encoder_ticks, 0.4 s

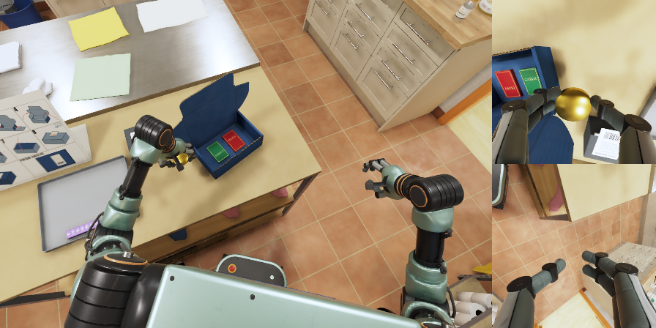R joints 9 29 132 36 -104 3, 483 -270 1102, 48 13 -87, 81 32 50, 24, tips 0 -21 145, 12 20 147, -12 20 146. L joints 8 33 117 38 -112 -34, 447 342 1018, 13 -3 -99, -64 76 -11, 46, tips 0 33 145, 12 -27 146, -12 -35 147. Torso joints 827. Base. Camera 143 62 1780, 40 7 -91, 20 -98 2
2147,2382,3553,2459,862,2087,24,0,-21,145,12,20,147,-12,20,146,2134,2426,3382,2480,775,1666,46,0,33,145,12,-27,146,-12,-35,147,827,0,0,2048

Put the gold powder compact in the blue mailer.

2146,2383,3554,2460,864,2088,24,0,-21,145,12,20,147,-12,20,146,2271,2100,3250,2056,771,1545,32,0,22,143,12,-24,146,-12,-21,144,827,0,0,2048
